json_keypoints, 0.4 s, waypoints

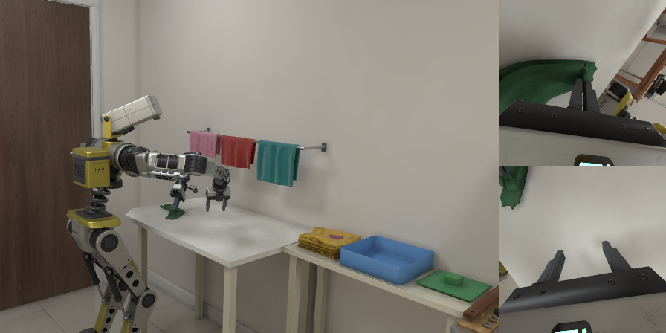R 428 -292 95, 17 39 -91, 91 -42 0, 71. L 381 -8 39, -55 -41 -73, -59 -43 68, 4. Base. Camera -915 -1939 649, 68 72 -16, 73 -68 4
{"right": {"points": [407.6, -338.5, 203.6, 387.3, -273.2, 95.1, 469.7, -311.0, 94.8]}, "left": {"points": [447.2, 41.5, 126.3, 374.2, -12.9, 47.2, 388.4, -2.4, 30.6]}, "base": [0.0, 0.0, 0.000]}

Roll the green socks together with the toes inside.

{"right": {"points": [407.4, -338.3, 203.4, 387.1, -273.0, 94.8, 469.5, -310.8, 94.6]}, "left": {"points": [450.0, 43.3, 131.1, 369.2, -16.7, 61.9, 395.3, 2.5, 29.8]}, "base": [-0.2, 0.0, 0.000]}
